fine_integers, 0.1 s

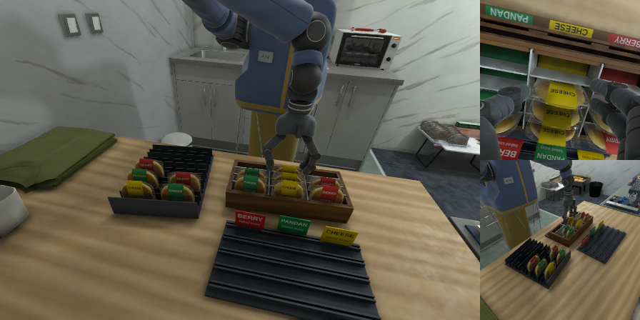R 587 146 101, 3 2 -100, -31 95 1, 85, tips 0 -54 176, 15 52 178, -15 55 178. Base. Camera 1167 160 503, -79 -23 -57, -31 95 5
58674,14554,10089,-4937,30721,213,8455,0,-5378,17642,1517,5159,17788,-1517,5495,17847,0,0,0

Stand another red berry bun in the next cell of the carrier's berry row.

58696,14523,10288,-4937,30723,219,8607,0,-5447,17640,1517,5276,17788,-1517,5357,17847,0,0,2
